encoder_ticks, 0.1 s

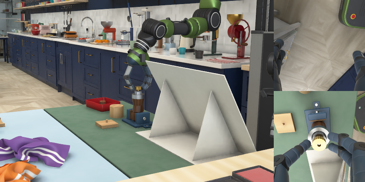R joints 8 11 80 -13 -53 -159, 589 -313 950, -2 0 -100, -91 41 1, 32, tips 0 -25 145, 12 24 146, -12 24 146. L joints 0 19 50 0 -109 0, 477 221 850, 0 0 -100, -100 0 0, 126, tips 0 75 145, 12 -74 147, -12 -74 147. Torso joints 830. Base. Camera 1747 592 1204, -77 -61 -18, -62 79 0
2139,2171,2953,1896,1444,236,32,0,-25,145,12,24,146,-12,24,146,2049,2266,2617,2048,806,2047,126,0,75,145,12,-74,147,-12,-74,147,830,0,0,2048

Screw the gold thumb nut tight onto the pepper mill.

2152,2164,2963,1962,1468,136,32,0,-25,145,12,25,146,-12,24,146,2049,2267,2617,2048,806,2047,126,0,75,145,12,-74,147,-12,-74,147,830,0,0,2048
